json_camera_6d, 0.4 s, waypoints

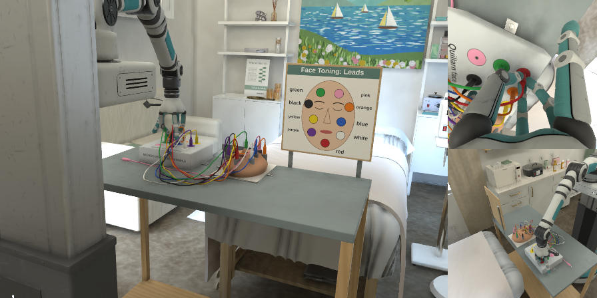R -204 -57 1566, -2 97 26, 82 -13 56, 5, tips 0 -10 146, 95 -31 143, 7 9 146, -6 8 146, -100 -32 140. Base. Camera 430, 3 -97 -25
{"arm": {"position": [-0.204, -0.057, 1.566], "rotation": [-0.578, -0.224, 0.785, 0.816, -0.131, 0.563], "gripper": 0.005, "thumb": [0.000, -0.010, 0.146], "index": [0.095, -0.031, 0.143], "middle": [0.007, 0.009, 0.146], "ring": [-0.006, 0.008, 0.146], "little": [-0.100, -0.032, 0.140]}, "base": [0.000, 0.000, 0.000]}

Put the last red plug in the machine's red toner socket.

{"arm": {"position": [-0.205, -0.040, 1.566], "rotation": [-0.578, -0.220, 0.786, 0.816, -0.126, 0.565], "gripper": 0.021, "thumb": [0.000, 0.019, 0.122], "index": [0.099, -0.033, 0.140], "middle": [-0.010, -0.014, 0.125], "ring": [0.011, -0.015, 0.125], "little": [-0.100, -0.032, 0.140]}, "base": [0.000, 0.000, 0.000]}
